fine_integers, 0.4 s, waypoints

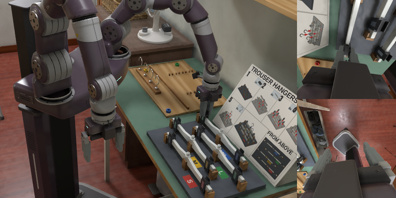R 311 -278 211, 0 0 -100, -52 -85 0, 94. L 455 263 92, -1 0 -100, -63 -78 0, 18. Base. Camera 780 -980 931, -36 76 -53, 89 46 6
31052,-27820,21123,-30221,8520,70,9400,45546,26275,9168,29621,-10400,-99,1807,0,0,0

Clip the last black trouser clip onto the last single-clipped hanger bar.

31027,-27813,21130,-30221,8520,72,9400,45559,26244,7727,29639,-10402,-52,22,-17,10,1
